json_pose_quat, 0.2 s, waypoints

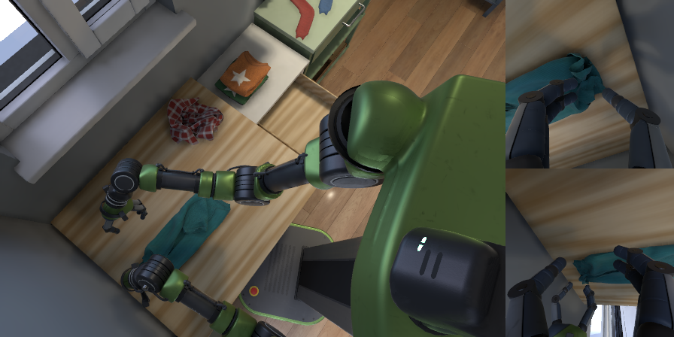R 625 -39 888, -3 25 -97, -61 -77 -18, 69, tips 0 -44 146, 12 43 146, -12 43 147. L 535 108 837, 9 -3 -100, 88 48 7, 36, tips 0 27 146, 12 -26 146, -12 -26 147. Base. Camera 235 4 1918, 3 -28 -96, -98 -20 3
{"right": {"position": [0.625, -0.039, 0.888], "rotation": [0.115, -0.940, 0.315, 0.057], "gripper": 0.069, "thumb": [0.000, -0.044, 0.146], "index": [0.012, 0.043, 0.146], "middle": [-0.012, 0.043, 0.147]}, "left": {"position": [0.535, 0.108, 0.837], "rotation": [0.048, 0.511, 0.858, 0.010], "gripper": 0.036, "thumb": [0.000, 0.027, 0.146], "index": [0.012, -0.026, 0.146], "middle": [-0.012, -0.026, 0.147]}, "base": [0.000, 0.000, 0.000]}

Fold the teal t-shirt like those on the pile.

{"right": {"gripper": 0.070}, "left": {"position": [0.534, 0.108, 0.843], "rotation": [0.030, 0.438, 0.898, 0.007]}}
